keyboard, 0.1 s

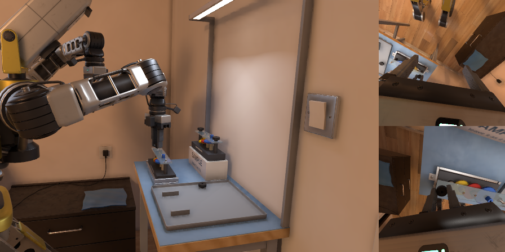R -118 276 1071, 0 100 0, 68 0 -73, 24. L -341 104 1020, 0 100 0, -60 0 80, 110. Base. Camera 1168, 1 18 98, 100 -3 0

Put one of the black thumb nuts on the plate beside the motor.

R> e12 x24
